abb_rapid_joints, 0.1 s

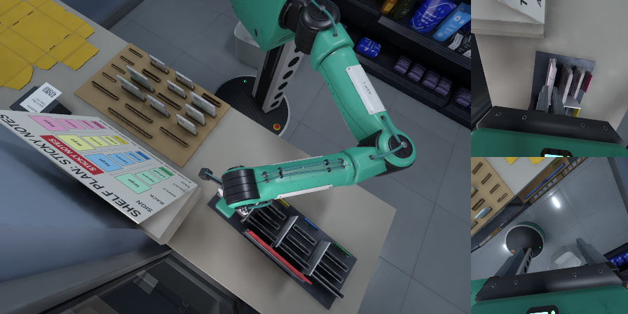R joints 153 82 -119 119 -65 115 -139, 378 -440 340, 0 0 -100, 0 -100 0, 110. L joints 78 81 -75 101 89 -94 -52, 507 542 125, 0 0 -100, -94 -33 0, 7. Torso joints 582. Base. Camera 591 595 795, -23 -24 -94, -86 51 8
T_ROB_R: MoveAbsJ [153.2,81.9,-118.7,119.2,-64.8,115.0,-139.2], vmax, fine, tool0;
T_ROB_R: g_MoveTo 110.0;
T_ROB_L: MoveAbsJ [78.2,81.3,-74.9,100.5,88.8,-93.6,-51.7], vmax, fine, tool0;
T_ROB_L: g_MoveTo 6.8;
Set_torso [582.2];
Set_base [0.0,0.0,0.0];

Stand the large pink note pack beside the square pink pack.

T_ROB_R: MoveAbsJ [153.1,81.8,-118.7,119.2,-64.8,114.9,-139.2], vmax, fine, tool0;
T_ROB_L: MoveAbsJ [77.6,81.3,-75.1,100.3,88.6,-92.8,-51.8], vmax, fine, tool0;
T_ROB_L: g_MoveTo 0.0;
Set_base [0.0,-0.1,0.0];
